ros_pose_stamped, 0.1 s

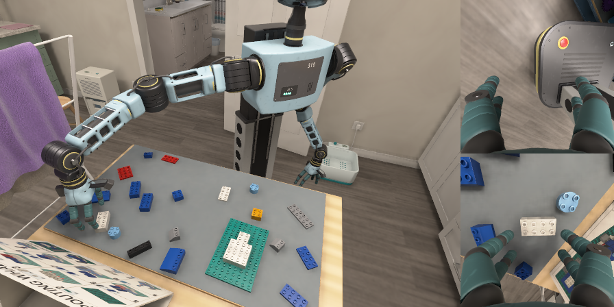R 188 -766 883, 0 0 -100, 97 -25 0, 70, tips 18 -43 131, 19 43 131, -19 43 131, -19 -43 131. L 58 268 469, 0 -17 -98, 0 -98 17, 112, tips 19 66 131, 19 -66 131, -19 -66 131, -19 66 131. Base. Camera 785 -611 1499, -70 36 -62, 44 90 3
right_pose: {position: {x: 0.1877, y: -0.7657, z: 0.8828}, orientation: {x: 0.792, y: 0.611, z: -0.001, w: 0.002}}
right_gripper: {position: 0.0702}
right_thumb: {thumb_x: 0.0185, thumb_y: -0.0430, thumb_z: 0.1305}
right_index: {index_x: 0.0186, index_y: 0.0434, index_z: 0.1309}
right_middle: {middle_x: -0.0186, middle_y: 0.0426, middle_z: 0.1314}
right_ring: {ring_x: -0.0186, ring_y: -0.0429, ring_z: 0.1308}
left_pose: {position: {x: 0.0584, y: 0.2677, z: 0.4690}, orientation: {x: 0.996, y: 0.001, z: -0.001, w: 0.088}}
left_gripper: {position: 0.1117}
left_thumb: {thumb_x: 0.0186, thumb_y: 0.0661, thumb_z: 0.1311}
left_index: {index_x: 0.0186, index_y: -0.0661, index_z: 0.1311}
left_middle: {middle_x: -0.0186, middle_y: -0.0661, middle_z: 0.1311}
left_ring: {ring_x: -0.0186, ring_y: 0.0661, ring_z: 0.1311}
base: {forward: 0.0000, left: 0.0000, turn_left: 0.000}

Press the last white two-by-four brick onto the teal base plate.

right_pose: {position: {x: 0.1901, y: -0.7649, z: 0.8678}, orientation: {x: 0.789, y: 0.614, z: -0.001, w: -0.002}}
right_gripper: {position: 0.0699}
right_thumb: {thumb_x: 0.0182, thumb_y: -0.0432, thumb_z: 0.1306}
right_index: {index_x: 0.0186, index_y: 0.0438, index_z: 0.1309}
right_middle: {middle_x: -0.0186, middle_y: 0.0420, middle_z: 0.1311}
right_ring: {ring_x: -0.0186, ring_y: -0.0425, ring_z: 0.1311}
left_pose: {position: {x: 0.0585, y: 0.2677, z: 0.4690}, orientation: {x: 0.996, y: 0.001, z: -0.001, w: 0.088}}
left_index: {index_x: 0.0186, index_y: -0.0661, index_z: 0.1310}
left_middle: {middle_x: -0.0186, middle_y: -0.0661, middle_z: 0.1310}
left_ring: {ring_x: -0.0186, ring_y: 0.0661, ring_z: 0.1310}
